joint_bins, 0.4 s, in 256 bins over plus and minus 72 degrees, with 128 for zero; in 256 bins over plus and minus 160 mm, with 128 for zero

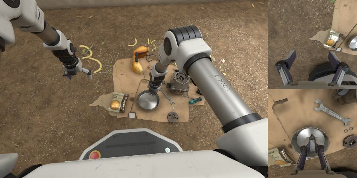R joints 91 -11 79 0 -13 45, 537 -162 77, 0 0 -100, -57 -82 1, 13. L joints 119 0 96 0 -22 0, 563 248 271, 0 0 -100, 0 -100 0, 96. Torso joints 105. Camera 120 -5 900, 49 -4 -87, -8 -100 0

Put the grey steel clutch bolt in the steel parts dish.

124 129 123 127 128 129 65 128 128 128 128 128 128 255 128
